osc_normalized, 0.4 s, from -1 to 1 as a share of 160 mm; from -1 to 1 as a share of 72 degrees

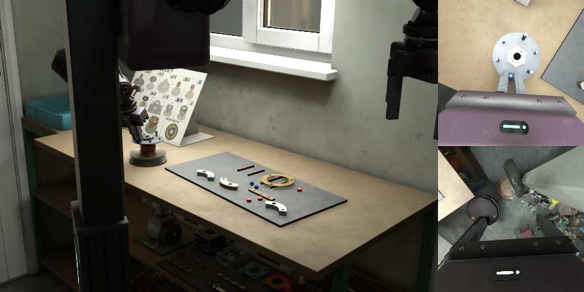R 343 -495 1227, 0 0 -100, 0 -100 0, 110. L 99 610 899, 29 28 -91, 72 -70 1, 11. Base. Camera -236 -1201 1466, 31 90 -31, 94 -33 0

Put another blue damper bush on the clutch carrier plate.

[0.000, 0.004, 0.001, 0.000, 0.000, 0.000, -1.00, 0.000, 0.003, -0.002, 0.000, 0.000, 0.000, 0.57, 0.000, 0.000, 0.000]
